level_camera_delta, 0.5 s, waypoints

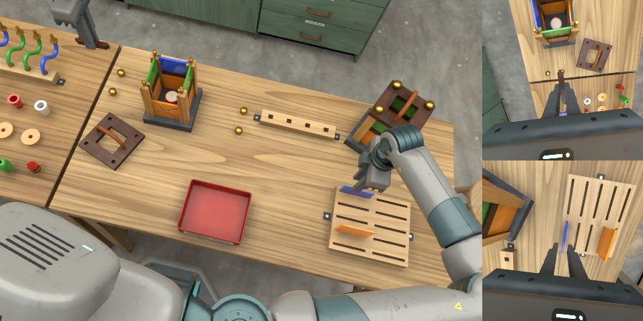R 398 955 360, 0 100 1, -23 1 -97, 24. L -333 806 681, 0 100 0, -19 0 -98, 13. Base. Camera 1053, 7 91 40, 100 -8 0

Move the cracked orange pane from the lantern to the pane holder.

R322424576500499500500 L500501501500500500487 B500500500
